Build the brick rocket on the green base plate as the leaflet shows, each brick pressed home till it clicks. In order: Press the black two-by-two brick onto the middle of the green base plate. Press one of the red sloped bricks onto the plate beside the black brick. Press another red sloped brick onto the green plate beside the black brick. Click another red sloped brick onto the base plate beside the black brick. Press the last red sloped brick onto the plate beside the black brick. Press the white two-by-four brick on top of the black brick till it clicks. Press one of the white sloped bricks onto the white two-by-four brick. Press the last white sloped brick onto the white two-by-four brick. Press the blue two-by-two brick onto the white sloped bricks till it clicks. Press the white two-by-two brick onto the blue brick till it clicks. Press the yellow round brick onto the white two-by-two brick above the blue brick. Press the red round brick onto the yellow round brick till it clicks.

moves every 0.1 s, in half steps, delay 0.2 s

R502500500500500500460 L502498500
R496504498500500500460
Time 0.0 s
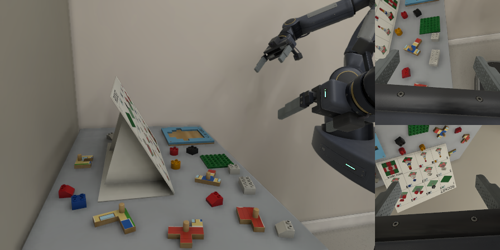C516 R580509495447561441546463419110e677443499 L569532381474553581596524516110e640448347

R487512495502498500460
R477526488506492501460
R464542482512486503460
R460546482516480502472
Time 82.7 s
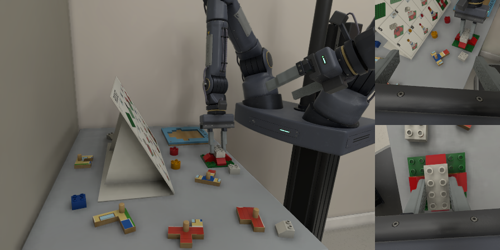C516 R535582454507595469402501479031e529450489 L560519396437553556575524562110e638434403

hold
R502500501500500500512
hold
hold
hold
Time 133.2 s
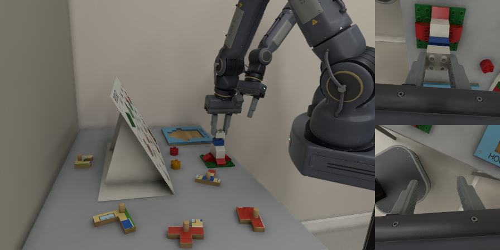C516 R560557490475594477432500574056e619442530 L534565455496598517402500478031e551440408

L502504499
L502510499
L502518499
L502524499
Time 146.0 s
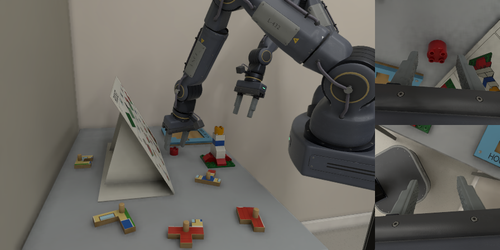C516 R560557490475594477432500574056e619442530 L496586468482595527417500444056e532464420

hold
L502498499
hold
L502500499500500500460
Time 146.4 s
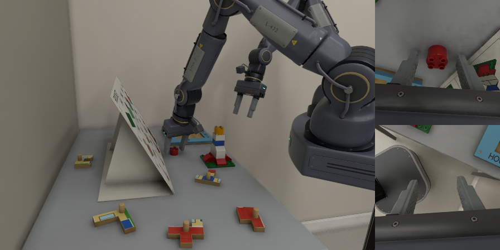C516 R560557490475594477432500574056e619442530 L496587468481594527417500444056e532464420

L502498499500500500460
L502498499500500500460
hold
L502500499500500500460
L500498500500500500468
L502496499
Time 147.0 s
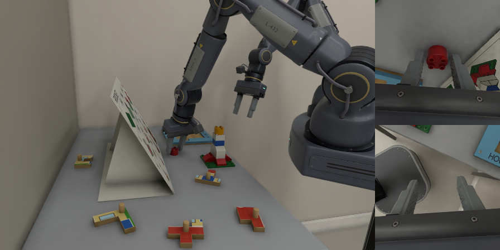C516 R560557490475594477432500574056e619442530 L496587468482595527417500444032e532464420

L502486499
L502472499
L509448496500502500500
L520428493500506500500
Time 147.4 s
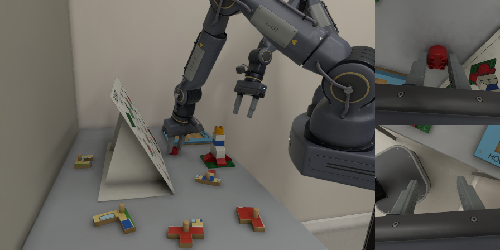C516 R560557490475594477432500574056e619442530 L496586468482595527417500444030e532464420

L538416488500512500500
L555416481500518500500
L567418477500522500500
L573424475500522500500
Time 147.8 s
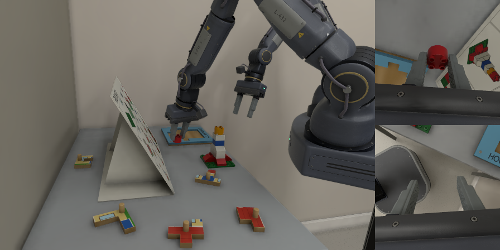C516 R560557490475594477432500574056e619442530 L502570466483594528414500449030e541449410

L576430473499522498500
L578434472499522498500
L574448472500520500500
L570460475500518500500
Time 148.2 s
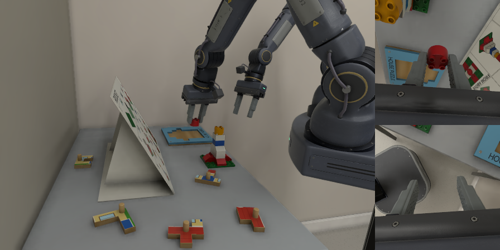C516 R560557490475594477432500574056e619442530 L516555461487594530407500462030e549440400

L561480479499514498500
L547500484500508497500
L529522492502504499500
L512538496500502500500
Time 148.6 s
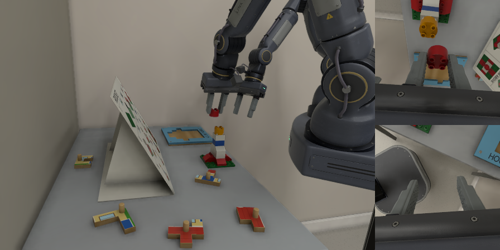C516 R560557490475594477432500574056e619442530 L530547456491595531403499475030e559434390

L503534498
L502520499
L502508499
hold
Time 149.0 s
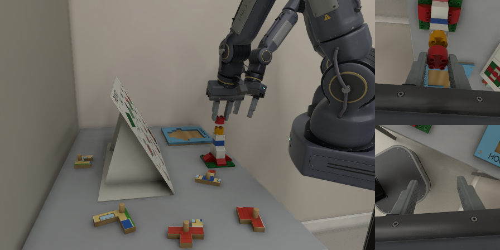C516 R560557491475594477432500574056e619442530 L534554455493595532403500477030e556435393

hold
L502504499
L502508499
L502508499
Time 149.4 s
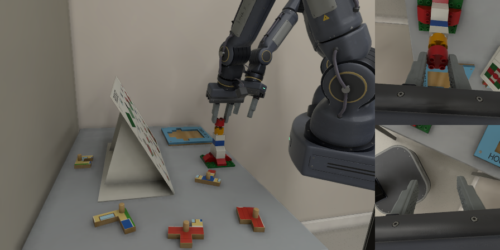C516 R560557490475594477432500574056e619442530 L534554455492595532403500477030e556435394

L500504497
L500502497
L502504499
L502510499
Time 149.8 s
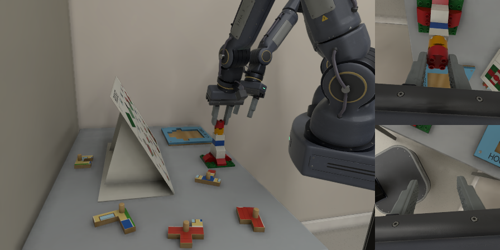C516 R560557490475594477432500574056e619442530 L534556455493595532403500477030e555436395

L502516499
L502520499499500498500
L502522499
L502522499
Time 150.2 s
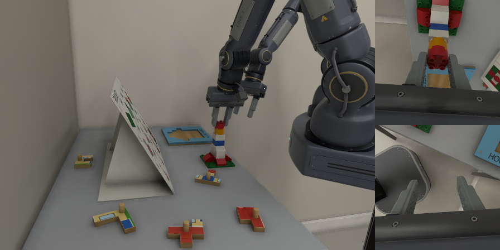C516 R560557490475594477432500574056e619442530 L534557455492594532403500477030e554436396

hold
L500504497
L502494496
L502492496
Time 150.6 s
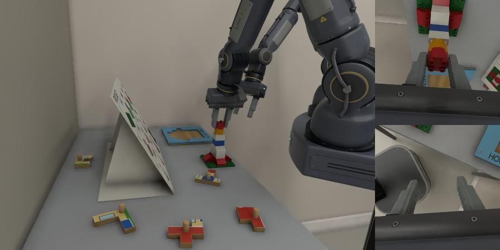C516 R560557490475594477432500574056e619442530 L534558455493594532403501477030e553437396

L503492498
hold
hold
L500498500500500500526
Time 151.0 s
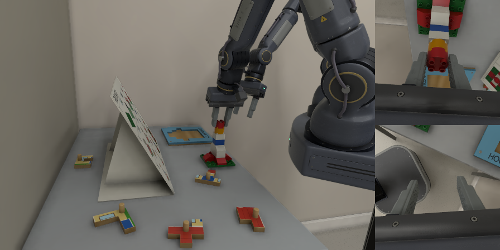C516 R560557490475594477432500574056e619442530 L534557454493595531403501477030e554437395

hold
hold
hold
hold
hold
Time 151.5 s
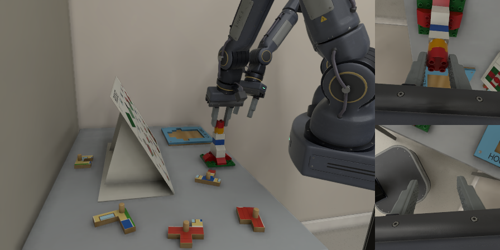C516 R560557490475594477432500574056e619442530 L534557454493595531403501477044e554436395

L503498498
L503490498
L502478496
L506460491
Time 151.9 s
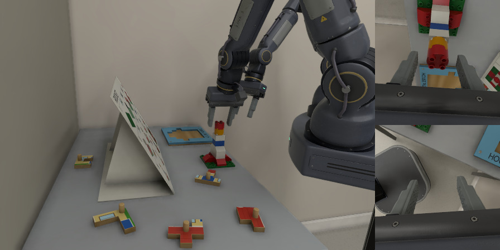C516 R560557490475594477432500574056e619442530 L534557454493595531403501477056e555436395

L514446485
L531446468
L548452454
L558456447
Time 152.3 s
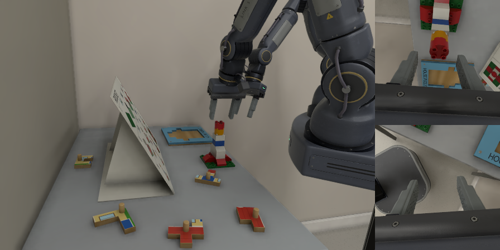C516 R560557490475594477432500574056e619442530 L535549453493595531403500477056e560433388

L562460446
L554468452
L544474462
L530480474
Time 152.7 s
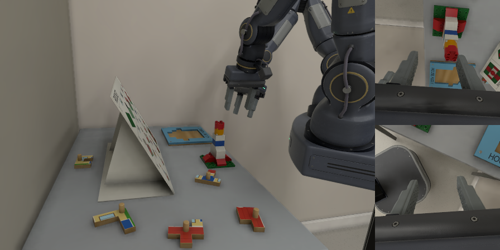C516 R560557490475594477432500574056e619442530 L547539442493595531403500477056e576429373

L518486485
L510494493
L505498497
hold
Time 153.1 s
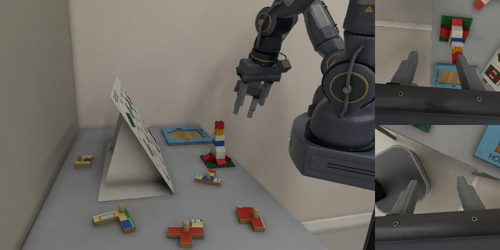C516 R560557490475594477432500574056e619442530 L554535436493595531403500477056e587430364

hold
hold
hold
hold
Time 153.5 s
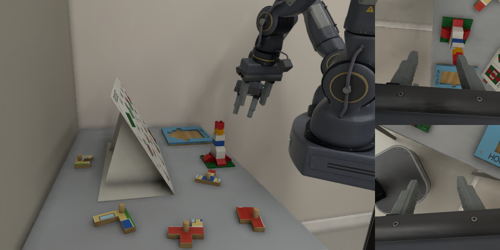C516 R560557490475594477432500574056e619442530 L554535435493595531403501477056e587430364

hold
hold
hold
hold
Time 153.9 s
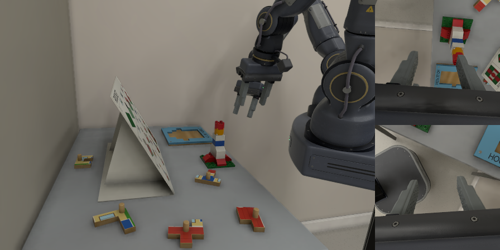C516 R560557490475594477432500574056e619442530 L554535435493595531403501477056e587430364

done
